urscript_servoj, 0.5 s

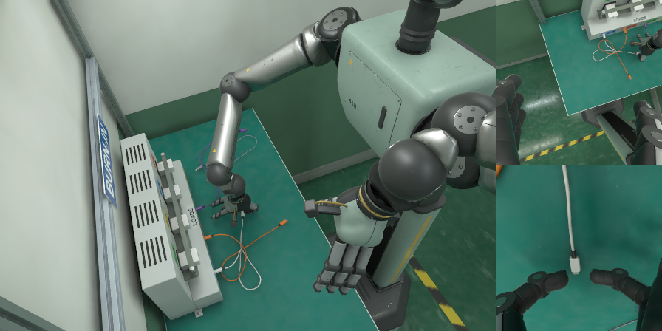R joints 61 26 -97 83 -78 -27 172, 451 -180 30, -5 -19 -98, 92 -39 3, 22, tips 0 -21 129, 23 98 133, 0 19 130, -23 102 129. L joints 10 120 30 141 -65 36 -127, 379 270 546, 32 -18 -93, -36 -93 5, 126, tips 0 76 145, 23 -74 147, 0 -74 147, -23 -74 147. Torso joints 890. Base. Camera 555 506 1110, -15 -63 -76, -94 33 -10
servoj([1.0714, 0.4470, -1.6970, 1.4456, -1.3667, -0.4663, 2.9999]) # right
rq_move(211) # right
set_thumb([0.000, -0.021, 0.129]) # right
set_index([0.023, 0.098, 0.133]) # right
set_middle([0.000, 0.019, 0.130]) # right
set_ring([-0.023, 0.102, 0.129]) # right
servoj([0.1691, 2.0925, 0.5238, 2.4643, -1.1318, 0.6259, -2.2170]) # left
rq_move(0) # left
set_thumb([0.000, 0.076, 0.145]) # left
set_index([0.023, -0.074, 0.147]) # left
set_middle([0.000, -0.074, 0.147]) # left
set_ring([-0.023, -0.074, 0.147]) # left
set_torso([0.890])
set_base([0.000, 0.000, 0.0000])

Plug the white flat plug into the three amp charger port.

servoj([1.0311, 0.4216, -1.7182, 1.3774, -1.3104, -0.4891, 2.9478]) # right
rq_move(224) # right
set_thumb([0.000, -0.016, 0.129]) # right
set_index([0.023, 0.102, 0.129]) # right
set_middle([0.000, 0.014, 0.130]) # right
set_ring([-0.023, 0.102, 0.130]) # right
